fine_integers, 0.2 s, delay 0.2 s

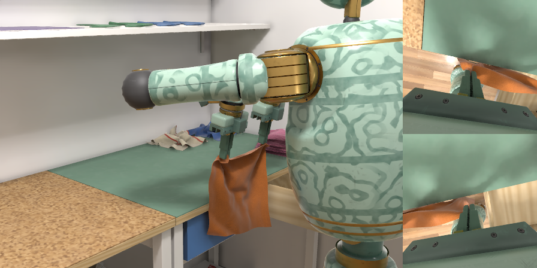R 403 -59 935, 17 3 -99, 18 -98 0, 2. L 364 133 932, 16 3 -99, 18 -98 0, 2. Base. Camera -598 1001 1312, 75 -61 -24, -63 -78 0
40280,-5914,93458,-31044,-2834,-2656,200,36355,13347,93244,-31045,-2892,-2505,243,0,0,0

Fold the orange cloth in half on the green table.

43750,-5316,91155,-31018,-2724,-2869,336,39857,14008,90998,-31049,-2876,-2781,367,7,-5,4
